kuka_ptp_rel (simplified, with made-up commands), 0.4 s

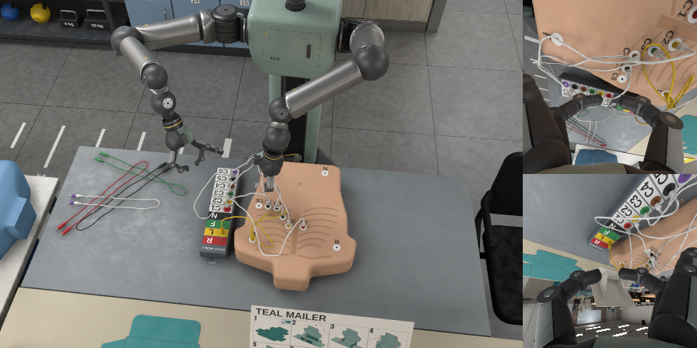R joints 96 66 -81 112 -69 6 3, 577 -252 234, 38 38 -84, -72 70 -1, 22, tips 0 -20 129, 23 100 131, 0 19 131, -23 102 129. L joints 120 8 -121 88 -54 33 10, 559 -16 192, -1 -15 -99, 96 27 -5, 21, tips 0 22 129, 23 -102 129, 0 -17 130, -23 -102 129. Torso joints 680. Base. Camera 1529 168 1571, -58 -12 -81, -17 98 -2

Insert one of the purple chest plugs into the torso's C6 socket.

R: PTP_REL {A1 0.03, A2 -0.06, A3 0.01, A4 0.06, A5 -0.05, A6 -0.05, A7 0.10}
R: GRIP(22.4)
L: PTP_REL {A1 0.02, A2 0.11, A3 0.01, A4 0.11, A5 0.02, A6 -0.04, A7 -0.01}
L: GRIP(18.6)
L: SET_thumb({thumb_x 0.0, thumb_y -1.2, thumb_z -0.5})
L: SET_index({index_x 0.0, index_y 0.2, index_z -1.0})
L: SET_middle({middle_x 0.0, middle_y -2.9, middle_z 1.2})
SET_base({forward 33.1, left -103.6, turn_left -3.88})
